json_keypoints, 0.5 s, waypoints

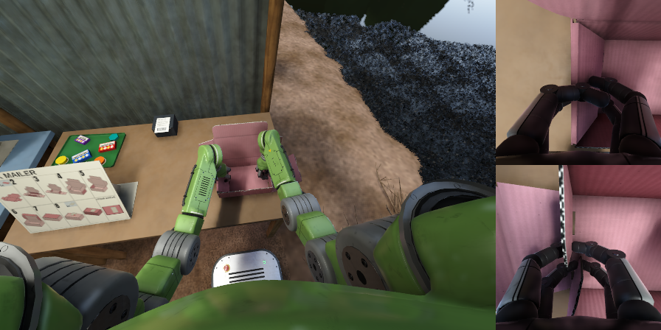R 508 -158 19, -11 -1 -99, -5 100 0, 0, tips 18 -17 148, 18 -3 137, -18 7 144, -18 -7 144. L 508 77 60, 17 1 -98, -2 -100 -1, 0, tips 19 22 139, 18 22 98, -18 -15 146, -18 32 148. Base. Camera 99 -9 817, 52 -7 -85, -14 -99 0
{"right": {"points": [521.0, -156.9, 138.1, 508.6, -168.0, 18.9, 507.7, -148.0, 18.8], "thumb": [18.1, -17.3, 147.8], "index": [18.4, -3.1, 137.3], "middle": [-18.4, 7.5, 144.5], "ring": [-18.4, -6.9, 143.7]}, "left": {"points": [487.0, 75.6, 177.7, 507.6, 66.5, 59.4, 508.0, 86.5, 59.7], "thumb": [18.7, 21.6, 138.6], "index": [18.4, 21.6, 97.7], "middle": [-18.4, -15.2, 145.6], "ring": [-18.4, 31.7, 147.6]}, "base": [0.0, 0.0, 0.000]}

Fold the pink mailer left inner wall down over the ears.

{"right": {"points": [522.1, -157.4, 135.6, 509.6, -168.2, 16.3, 508.7, -148.2, 16.3], "thumb": [18.4, -10.3, 145.6], "index": [18.4, -10.0, 133.3], "middle": [-18.4, -5.4, 138.0], "ring": [-18.4, 5.7, 138.1]}, "left": {"points": [487.1, 67.9, 163.1, 507.7, 64.3, 44.5, 508.1, 84.4, 45.7], "thumb": [18.3, 20.3, 138.1], "index": [18.4, 21.5, 97.7], "middle": [-18.4, -18.0, 147.8], "ring": [-18.4, 29.9, 147.6]}, "base": [-0.2, 0.1, 0.000]}
